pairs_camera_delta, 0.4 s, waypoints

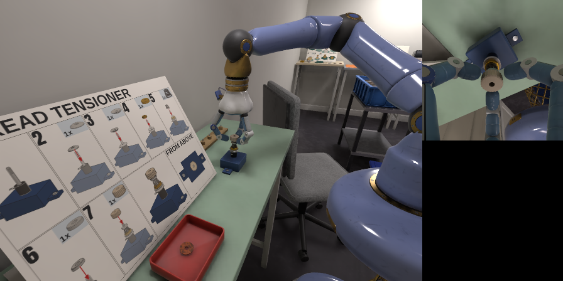R 68 0 623, 1 90 44, 100 -1 -2, 32, tips 0 -24 133, 21 11 133, -20 12 132. Base. Camera 357, -1 -90 -44

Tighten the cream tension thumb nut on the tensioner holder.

position x=+0 y=+0 z=+0 rotation rx=+0.4 ry=+0.9 rz=+0.2 grip=-8 thumb thumb_x=+0 thumb_y=+6 thumb_z=+0 index index_x=-5 index_y=-2 index_z=+0 middle middle_x=+4 middle_y=-2 middle_z=+0 | base forward=+0 left=+0 turn_left=+0.0
